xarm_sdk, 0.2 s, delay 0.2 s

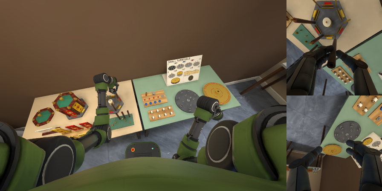R 314 -453 1160, 30 -30 -91, 70 71 0, 61, tips 0 -40 145, 12 38 147, -12 38 147. L 591 217 1066, -5 2 -100, 83 -55 -5, 4, tips 0 12 144, 12 -9 146, -12 -10 147. Base. Head -3 60. Camera 100 -4 1823, 50 -3 -87, -5 -100 0
right.set_servo_cartesian([314.1, -452.9, 1159.6, 180.0, 25.1, 135.4])
right.set_gripper_position(412)
right.move_thumb(0.0, -39.8, 145.3)
right.move_index(11.5, 38.4, 146.6)
right.move_middle(-11.5, 38.4, 146.6)
left.set_servo_cartesian([590.6, 216.9, 1066.3, -177.1, 0.4, 56.7])
left.set_gripper_position(30)
left.move_thumb(0.0, 12.0, 144.5)
left.move_index(11.5, -9.1, 146.1)
left.move_middle(-11.5, -10.0, 146.5)
base.move(0.0, 0.0, 0.0)
head.move(-3.1, 60.1)

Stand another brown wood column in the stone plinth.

right.set_servo_cartesian([314.0, -452.8, 1159.7, 180.0, 25.1, 135.4])
right.set_gripper_position(414)
right.move_thumb(0.0, -40.3, 145.3)
right.move_index(11.5, 38.8, 146.6)
right.move_middle(-11.5, 38.8, 146.6)
left.set_servo_cartesian([591.3, 217.0, 962.4, -177.3, 0.2, 56.7])
left.set_gripper_position(0)
left.move_thumb(0.0, 5.5, 141.8)
left.move_index(11.5, -3.5, 144.1)
left.move_middle(-11.5, -4.7, 144.4)
base.move(-0.1, 0.1, 0.0)
